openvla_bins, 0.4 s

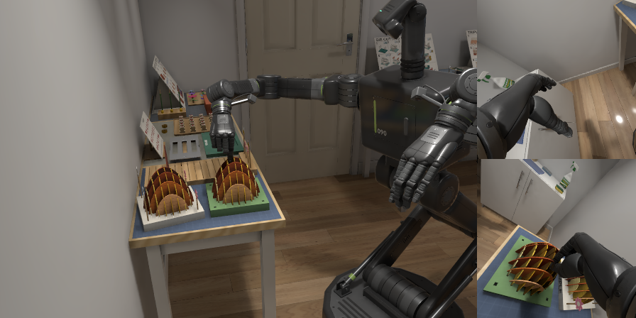R -28 -4 1234, 6 96 26, 6 26 -96, 0, tips 16 39 125, 17 52 126, 6 45 63, -10 43 56, -22 42 51. L 362 64 803, 6 91 40, 87 -24 43, 96, tips 15 12 123, 21 -106 124, 4 -106 125, -13 -107 122, -28 -104 102. Base. Camera 629, -5 -91 -40

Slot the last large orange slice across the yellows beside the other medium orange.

127 121 125 128 128 128 0 127 122 129 127 133 129 128 128 128 128 128 128 128 128 128 128 128 128 128 128 128 255 128 128 128 128 128 128 128 128 128 128 128 128 128 128 128 128 128 128
